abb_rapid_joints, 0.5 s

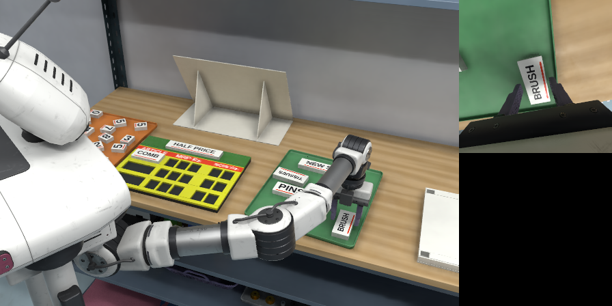R joints 46 98 -91 64 -83 92 -10, 866 -151 917, 0 0 -100, 47 -88 0, 54. Torso joints 591. Base. Camera -7 -773 1801, 51 67 -55, 79 -61 -1
MoveAbsJ [46.0,97.7,-90.8,64.5,-82.8,92.3,-9.5], vmax, fine, tool0;
g_MoveTo 54.2;
Set_torso [591.5];
Set_base [0.0,0.0,0.0];

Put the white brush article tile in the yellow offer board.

MoveAbsJ [46.2,97.0,-91.3,64.8,-83.2,91.5,-9.4], vmax, fine, tool0;
g_MoveTo 35.2;
Set_base [-0.1,0.2,0.0];
